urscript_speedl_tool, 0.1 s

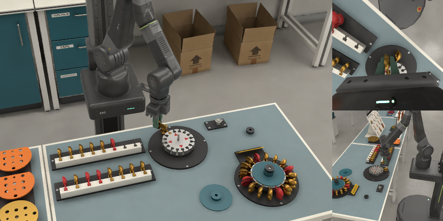R 4 1231 1347, -2 100 1, 50 0 87, 14. Base. Camera 1313, 2 65 76, 100 -3 0

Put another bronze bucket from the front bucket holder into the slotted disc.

speedl(in_tool([-0.013, 0.009, 0.093, 0.02, 0.03, -0.05]), a=5)
rq_move(255)
set_base([0.000, 0.000, 0.00])
